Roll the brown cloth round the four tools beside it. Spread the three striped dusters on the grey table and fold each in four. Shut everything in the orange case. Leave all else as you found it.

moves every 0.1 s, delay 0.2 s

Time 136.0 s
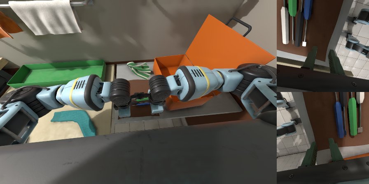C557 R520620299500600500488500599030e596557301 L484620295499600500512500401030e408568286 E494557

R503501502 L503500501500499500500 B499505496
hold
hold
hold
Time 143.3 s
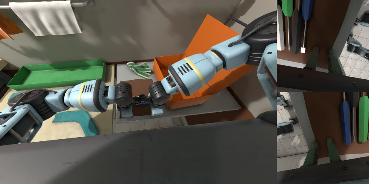C557 R522629298500600500487500599021e582527309 L485629298500600500513500401021e410572285 E494557

hold
R500502501500500499496 L500503501501500500496
hold
R500503501500500500496 L499503501500500500495
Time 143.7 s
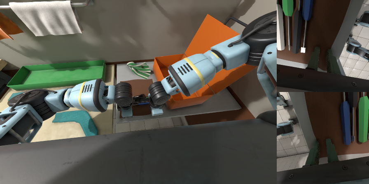C557 R522629298500600500487500599014e581527309 L485629298500600500513500401015e410572285 E494557

hold
R501502501500500500497 L500503501500500500497
hold
R501503501501500500497
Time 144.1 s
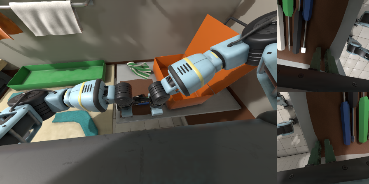C557 R522629299500600500487500599006e581527309 L485629298500600500513500401010e410572285 E494557

hold
R501502500500500500507
hold
R500503500
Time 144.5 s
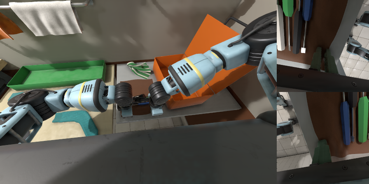C557 R522629299500600500487500599000e582527309 L486629298500600500513500401010e410572285 E494557

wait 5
R500502500
L499502500
hold
R500503500 L499503501500500500496
hold
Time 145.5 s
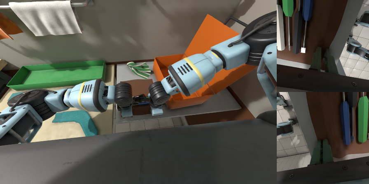C557 R522629299500600500487500599004e582527309 L485629298500600500513500401010e410572285 E494557

hold
R501502500500500500495
hold
R500503500
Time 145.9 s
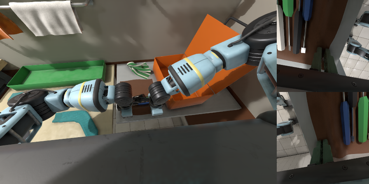C557 R522629299500600500487500599002e582527309 L485629298500600500513500401008e410572285 E494557

hold
hold
hold
R500502501
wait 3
R500499501500500500510
R501497501500500499512e505504499
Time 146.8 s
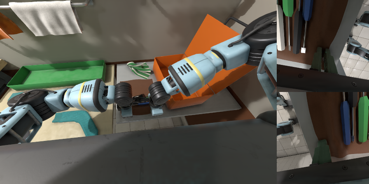C557 R522629299500600500487500599000e582527309 L485629298500600500513500401008e410572285 E494557

R502493502
R504491504500500500515 L500503500
R506493506
R509496508500500500517e513500497
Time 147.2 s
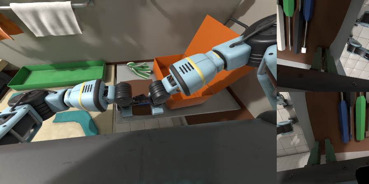C557 R523627300500600500487500599026e584528308 L485630298500600500513500401008e410572285 E494557

R511498510e515503496
R510499510499500500509
R507498509
R506500505e507504498
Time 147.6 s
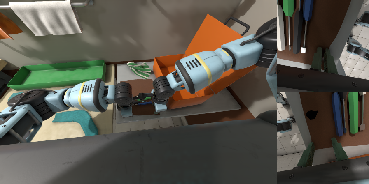C557 R526625304500600500487500599050e590527307 L485630298500600500513500401008e410572285 E494557

Re505505499
hold
hold
hold
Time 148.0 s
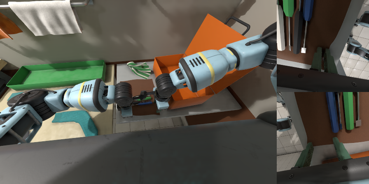C557 R528624304500600499487501599050e592527306 L485628297500600500513500401008e410571285 E494557

hold
R500503499
R499504497
R499506496
R499507495501500499500
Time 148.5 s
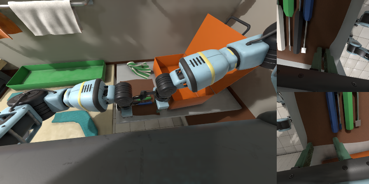C557 R528625304500600499487501599050e592528306 L485628298500600500513500401008e410572285 E494557

R499507495
R499505496
R499503498
hold
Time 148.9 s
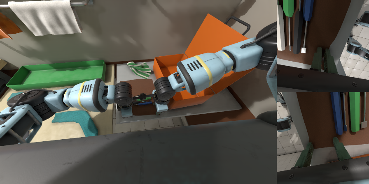C557 R528627302501600500487500599050e590530307 L486628298500600500513500401008e410572285 E494557

hold
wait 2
R500502501
R500503500
R500503500
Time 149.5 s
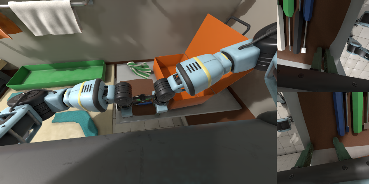C557 R527628302501600500487500599050e590530307 L485628298500600500513500401008e410572285 E494557

R501503500
hold
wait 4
R500503500500500500493
hold
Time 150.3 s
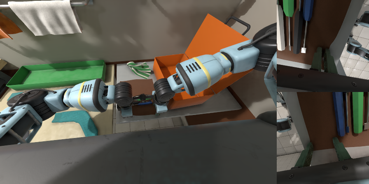C557 R527628302501600500487500599050e590530307 L486628298500600500513500401008e410572285 E494557

hold
R501502501
R501502501501500500496
hold
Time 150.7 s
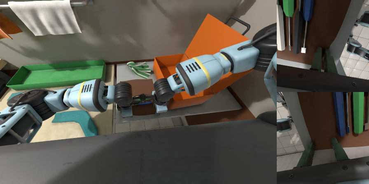C557 R527628302500600499487501599043e590531307 L485628298500600500513500401008e410572285 E494557

R500503501
hold
R500503501500500500494
hold
